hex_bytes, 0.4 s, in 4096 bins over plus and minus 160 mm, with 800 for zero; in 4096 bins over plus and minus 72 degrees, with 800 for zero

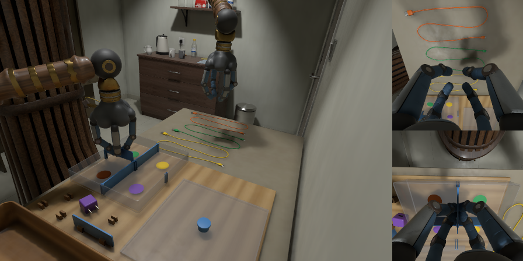R -234 417 651, 3 100 0, 94 -2 34, 2, tips 0 -11 177, 11 1 177, 1 11 177, -11 0 177. L 111 290 925, 0 100 0, 95 0 32, 40, tips 0 30 179, 30 0 179, 0 -30 179, -30 0 179. Base. Camera 483, 3 45 89, 100 -7 0

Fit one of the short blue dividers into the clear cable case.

7EF7FB83681480C814FFF8008008007F37F87F380080080080080E800800800800800800800CB6800800800800800800800800800800800800800800800
